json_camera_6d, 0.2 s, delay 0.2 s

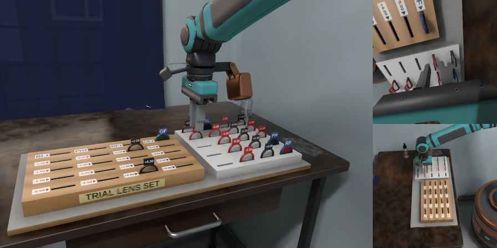R 27 1 755, -4 94 35, -41 -34 85, 22. Camera 338, 4 -94 -35
{"arm": {"position": [0.027, 0.001, 0.755], "rotation": [-0.911, 0.108, -0.397, -0.409, -0.337, 0.848], "gripper": 0.022}}

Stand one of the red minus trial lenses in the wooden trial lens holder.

{"arm": {"position": [0.027, 0.007, 0.757], "rotation": [-0.911, 0.108, -0.397, -0.409, -0.336, 0.848], "gripper": 0.000}}
